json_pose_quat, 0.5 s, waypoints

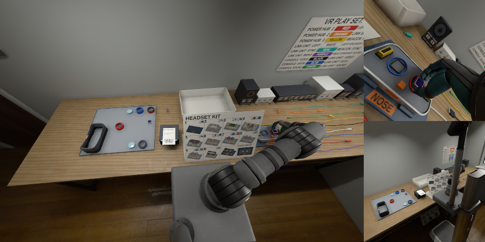R 367 -484 846, 1 0 -100, 100 2 1, 29, tips 12 18 104, 17 60 105, 3 60 105. Base. Head -5 55. Camera 11 151 1539, 57 -5 -82, -9 -100 0
{"arm": {"position": [0.367, -0.484, 0.846], "rotation": [0.002, 0.701, 0.713, 0.002], "gripper": 0.029, "thumb": [0.012, 0.018, 0.104], "index": [0.017, 0.060, 0.105], "middle": [0.003, 0.060, 0.105]}, "base": [0.000, 0.000, 0.000], "head": [-0.089, 0.960]}

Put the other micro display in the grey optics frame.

{"arm": {"position": [0.377, -0.475, 0.976], "gripper": 0.030, "middle": [0.003, 0.061, 0.105]}}
